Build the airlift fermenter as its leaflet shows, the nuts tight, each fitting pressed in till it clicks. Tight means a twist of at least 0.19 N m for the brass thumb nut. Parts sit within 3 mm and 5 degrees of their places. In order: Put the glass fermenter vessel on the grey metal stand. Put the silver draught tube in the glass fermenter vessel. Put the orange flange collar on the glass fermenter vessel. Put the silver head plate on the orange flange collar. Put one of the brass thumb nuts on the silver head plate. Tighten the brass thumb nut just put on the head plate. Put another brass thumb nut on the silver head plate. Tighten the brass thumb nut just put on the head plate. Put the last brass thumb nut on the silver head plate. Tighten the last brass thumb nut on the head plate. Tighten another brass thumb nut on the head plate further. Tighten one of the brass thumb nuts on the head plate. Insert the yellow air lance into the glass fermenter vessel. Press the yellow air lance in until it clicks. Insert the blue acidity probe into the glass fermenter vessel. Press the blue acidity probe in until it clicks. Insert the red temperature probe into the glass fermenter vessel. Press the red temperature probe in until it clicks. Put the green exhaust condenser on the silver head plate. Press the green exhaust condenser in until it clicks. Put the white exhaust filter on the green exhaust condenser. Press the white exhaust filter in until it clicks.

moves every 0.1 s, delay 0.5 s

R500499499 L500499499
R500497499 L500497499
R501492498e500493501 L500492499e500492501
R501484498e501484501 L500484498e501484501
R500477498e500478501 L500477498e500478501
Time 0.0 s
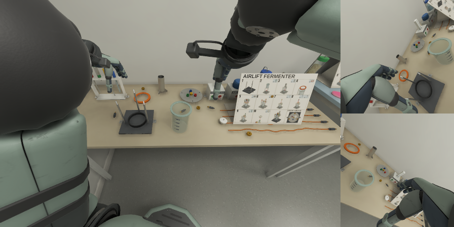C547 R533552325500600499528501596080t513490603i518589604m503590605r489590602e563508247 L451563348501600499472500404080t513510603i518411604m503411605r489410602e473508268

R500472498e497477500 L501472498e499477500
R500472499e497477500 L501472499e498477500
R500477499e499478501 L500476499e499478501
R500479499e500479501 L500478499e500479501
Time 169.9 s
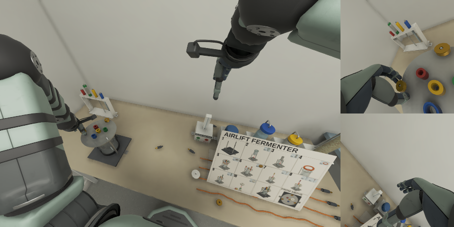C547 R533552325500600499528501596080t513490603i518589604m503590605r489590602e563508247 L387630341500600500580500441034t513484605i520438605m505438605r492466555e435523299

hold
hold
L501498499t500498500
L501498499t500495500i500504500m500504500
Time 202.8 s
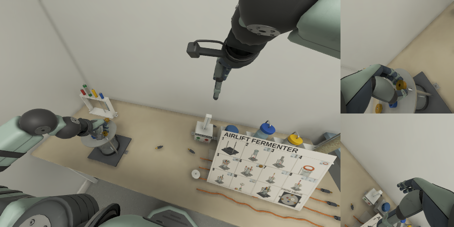C547 R533551325500600499528501596080t513490603i518589604m503590605r489590602e563508247 L421623332500600499498499400018t513476604i520446606m504446605r492464547e376577262

hold
hold
L501500498
L501502498
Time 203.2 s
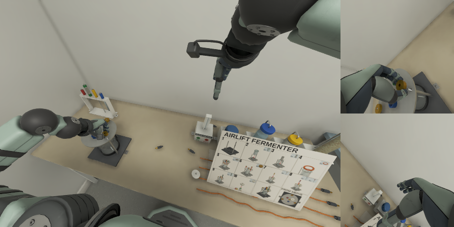C547 R533551325500600499528501596080t513490603i518589604m503590605r489590602e563508247 L421622332500600499498499400018t513476604i520446606m504446605r492464547e376577262

L500504498
L499505498
L499504498
L500504498
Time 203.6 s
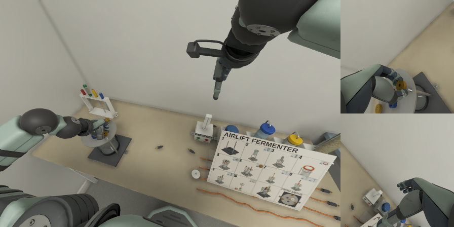C547 R533551325500600499528501596080t513490603i518589604m503590605r489590602e563508247 L421622332500600499497499400018t513477604i520446605m506446605r492464547e376576262

L500504498
L500505498
L501504498
L501504499
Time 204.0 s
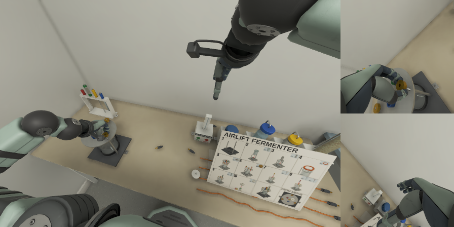C547 R533551325500600499528501596080t513490603i518589604m503590605r489590602e563508247 L421625332500600499498499400018t513477604i520446605m506446605r492464547e376577261

L501505499
L501506498
L501505498
L501504498
